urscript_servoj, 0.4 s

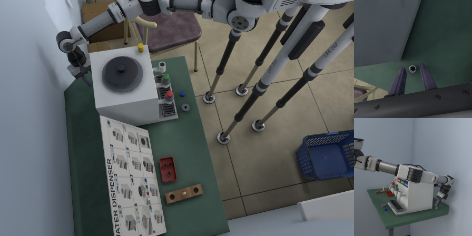R joints 41 78 -95 53 -77 85 74, 843 -91 38, -16 31 -94, 90 44 -1, 31. Torso joints 675. Base. Camera 704 558 1121, -15 -32 -94, -95 30 5
servoj([0.7226, 1.3653, -1.6561, 0.9311, -1.3393, 1.4784, 1.2924])
rq_move(183)
set_torso([0.675])
set_base([0.000, 0.000, 0.0000])

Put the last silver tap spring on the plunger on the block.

servoj([0.7136, 1.3382, -1.6671, 0.9034, -1.3500, 1.4542, 1.2735])
